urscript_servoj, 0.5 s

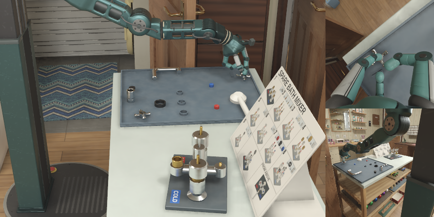R joints 2 56 35 25 -34 134, 795 -12 42, 40 -10 -91, -84 -44 -32, 11, tips 0 -2 154, 17 10 113, -17 10 113. Torso joints 607. Base. Camera 436 -1966 956, 1 88 -48, 100 -2 -1
servoj([0.0357, 0.9789, 0.6085, 0.4307, -0.5914, 2.3394])
rq_move(235)
set_thumb([0.000, -0.002, 0.154])
set_index([0.017, 0.010, 0.113])
set_middle([-0.017, 0.010, 0.113])
set_torso([0.607])
set_base([0.000, 0.000, 0.0000])

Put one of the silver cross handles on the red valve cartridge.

servoj([0.0625, 0.8110, 0.9476, 0.3690, -0.7673, 2.4137])
rq_move(236)
set_thumb([0.000, 0.003, 0.152])
set_index([0.017, 0.010, 0.112])
set_base([0.000, 0.000, -0.0002])
